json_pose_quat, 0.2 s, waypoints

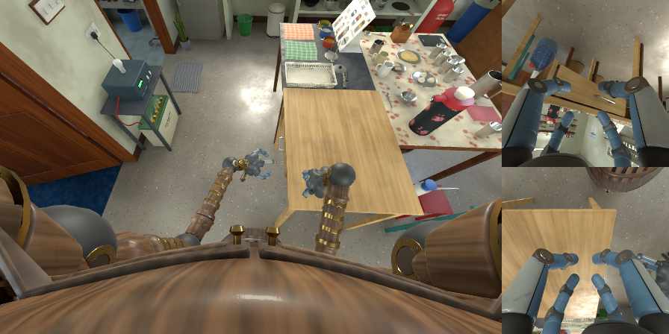R 405 -278 265, 24 -1 -97, 69 70 17, 44, tips 0 -32 178, 32 0 179, 0 31 178, -31 0 179. L 595 -77 100, 37 -68 -63, 14 71 -69, 75, tips 0 47 179, 47 -2 179, 0 -48 178, -47 2 179. Base. Camera 95 2 1077, 44 2 -90, 4 -100 0
{"right": {"position": [0.405, -0.278, 0.265], "rotation": [0.112, 0.385, 0.915, 0.044], "gripper": 0.044, "thumb": [0.000, -0.032, 0.178], "index": [0.032, 0.000, 0.179], "middle": [0.000, 0.031, 0.178], "ring": [-0.031, 0.000, 0.179]}, "left": {"position": [0.595, -0.077, 0.100], "rotation": [0.201, -0.009, 0.903, -0.380], "gripper": 0.075, "thumb": [0.000, 0.047, 0.179], "index": [0.047, -0.002, 0.179], "middle": [0.000, -0.048, 0.178], "ring": [-0.047, 0.002, 0.179]}, "base": [0.000, 0.000, 0.000]}

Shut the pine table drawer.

{"right": {"rotation": [0.112, 0.385, 0.915, 0.043], "index": [0.031, 0.000, 0.179], "middle": [0.000, 0.032, 0.179], "ring": [-0.032, 0.000, 0.178]}, "left": {"position": [0.577, -0.060, 0.114], "rotation": [0.196, -0.013, 0.911, -0.363], "gripper": 0.073, "thumb": [0.000, 0.046, 0.179], "index": [0.046, -0.001, 0.179], "middle": [0.000, -0.047, 0.178]}}
